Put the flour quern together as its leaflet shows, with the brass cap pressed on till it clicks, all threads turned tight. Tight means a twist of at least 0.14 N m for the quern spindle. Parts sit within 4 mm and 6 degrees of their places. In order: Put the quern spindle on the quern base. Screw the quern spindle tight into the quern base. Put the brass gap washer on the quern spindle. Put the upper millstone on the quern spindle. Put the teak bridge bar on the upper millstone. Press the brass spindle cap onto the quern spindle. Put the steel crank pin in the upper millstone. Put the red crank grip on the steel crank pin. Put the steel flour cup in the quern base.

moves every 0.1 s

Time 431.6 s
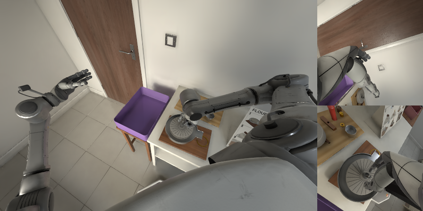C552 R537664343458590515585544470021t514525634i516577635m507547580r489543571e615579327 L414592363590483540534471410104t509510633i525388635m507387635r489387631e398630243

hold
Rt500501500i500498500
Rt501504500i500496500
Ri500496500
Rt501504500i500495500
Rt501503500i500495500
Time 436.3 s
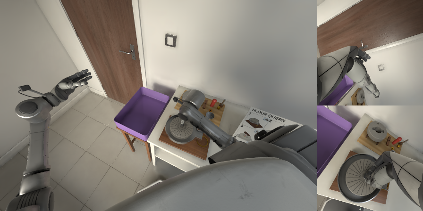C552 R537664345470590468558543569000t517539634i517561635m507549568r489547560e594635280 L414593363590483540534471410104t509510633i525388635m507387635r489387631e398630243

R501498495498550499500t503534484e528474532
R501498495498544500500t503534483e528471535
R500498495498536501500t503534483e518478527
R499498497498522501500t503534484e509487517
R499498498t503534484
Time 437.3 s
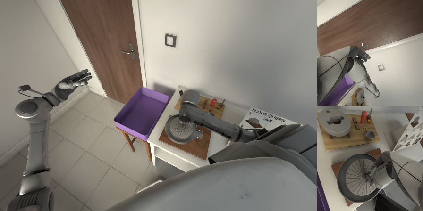C552 R537664344458590494589543513000t517539634i518562635m507549568r489547560e605624293 L414593363590483540534471410104t509510633i525388635m507387635r489387631e398630243

R499498499500495501500i499500500
R499499499500492501500t500499500i500500499
R499499500499483501500e514482513
R499499501500473501500t500498500i500501500e523468523
R499499502500460500500t499495500i499504500m500500502r500499503
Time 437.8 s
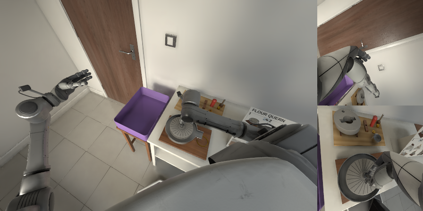C552 R537664344460590483583544535004t516536634i517565635m507549568r489547560e611616298 L414593363590483540534471410104t509510633i525388635m507387635r489387631e398630243

R499499502500451500500i499506500m500501504r500498506
R498499502500446500500m500499505r500497507
R497499501500444501500i500502500m499498508r500498506
R496498501500444501500r500499505
R496499500500445500500m499501504
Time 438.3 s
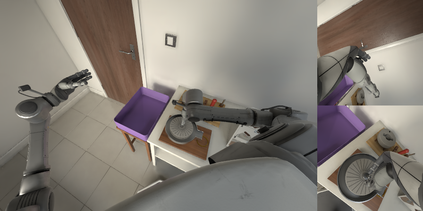C552 R537664344491590457519544588011t516532634i516571635m507547577r489543569e619600308 L414592363590483540534471410104t509510633i525388635m507387635r489387631e398630243

R496499500500445500500m500500502
R495499499500445501500m500500502
R495498498500444501500
R496498496500444501500
R496498496500445501500m500500501
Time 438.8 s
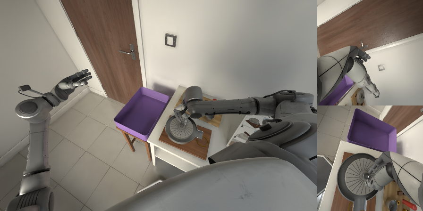C552 R536664344532590470436544563011t515532634i517570635m507547579r489544571e619588317 L414593363590483540534471410104t509510633i525388635m507387635r489387631e398630243

R497499495499445500500
R498499494499445500500
R498499494500445500500
R499499494500445500500
R500498494499444500500
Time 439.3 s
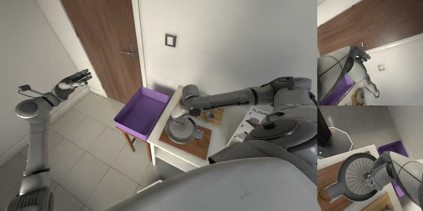C552 R536664344543590511412544481011t515532634i517570635m507547580r489544571e616580325 L414593363590483540534471410104t509510633i525388635m507387635r489387631e398630243

R501498494499444500500
R502499495499445500500
R503499495499445499500
R504499496500445499500
R504499497500444499500
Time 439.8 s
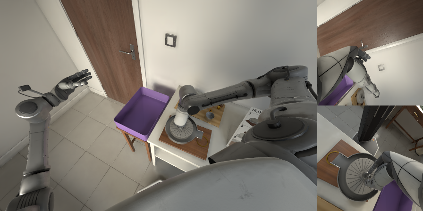C552 R536664343514590542470544416011t515532634i517570635m507547580r489544571e612573332 L414593363590483540534471410104t509510633i525388635m507387635r489387631e398630243

R504499498500444499500
R504499499500445499500
R504499500500445499500
R504499500500445499500
R504499501500446499500
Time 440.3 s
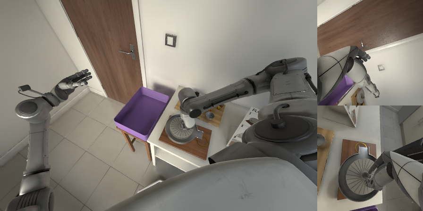C552 R537664343472590535556544430011t515532634i517570635m507547580r489544571e610568335 L414592363590483540534471410104t509510633i525388635m507387635r489387631e398630243

R503499501500453499500e496489506
R501499501500463500500
R500499500500478500500
hold
R500499499
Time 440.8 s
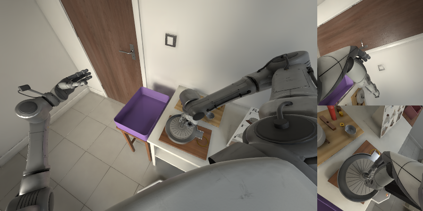C552 R537664343458590515585544470011t515532634i517570635m507547580r489544571e609564336 L414592363590483540534471410104t509510633i525388635m507387635r489387631e398630243

hold
hold
Rt501504500i500496500
hold
Ri500496500
Rt500503500i500496500
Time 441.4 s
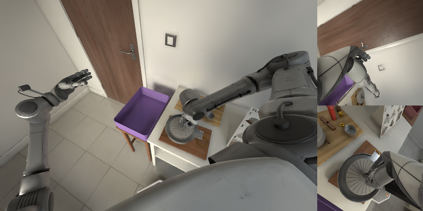C552 R537664343459590515584544469005t516535634i517567635m507547580r489544571e609565336 L414592363590483540534471410104t509510633i525388635m507387635r489387631e398630243

Rt500503500i500496500
Rt500503500i500495500
Rt500503499i501495499
Rt501517494i503483493m500500498r500500498
Rt503530487i505471486m500500496r500500497
R499499499500501500500t504534484i507468483r500500497
